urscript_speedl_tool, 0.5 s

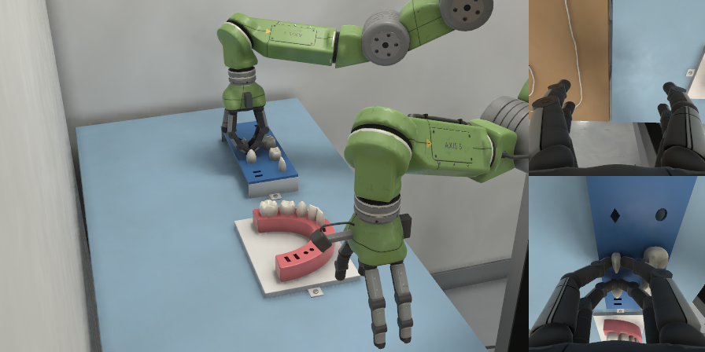R -56 794 1489, 4 99 -13, 96 0 26, 7, tips 18 -12 147, 18 12 147, -18 6 146, -18 -6 146. L 136 689 820, 0 100 0, -27 0 96, 126, tips 18 74 147, 18 -74 147, -18 -74 147, -18 74 147. Base. Camera 1677, -1 51 86, 100 2 0

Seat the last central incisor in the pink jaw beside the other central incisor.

speedl(in_tool([-0.040, 0.004, -0.100, 0.00, 0.00, 0.03]), a=5) # right
rq_move(255) # right
set_thumb([0.000, 0.004, -0.002]) # right
set_index([0.000, -0.004, -0.002]) # right
set_middle([0.000, -0.004, -0.003]) # right
set_ring([0.000, 0.004, -0.003]) # right
speedl(in_tool([0.000, 0.000, 0.000, 0.00, 0.00, 0.00]), a=5) # left
rq_move(0) # left
set_thumb([0.000, 0.000, 0.000]) # left
set_index([0.000, 0.000, 0.000]) # left
set_middle([0.000, 0.000, 0.000]) # left
set_ring([0.000, 0.000, 0.000]) # left
set_base([0.000, 0.000, 0.000])
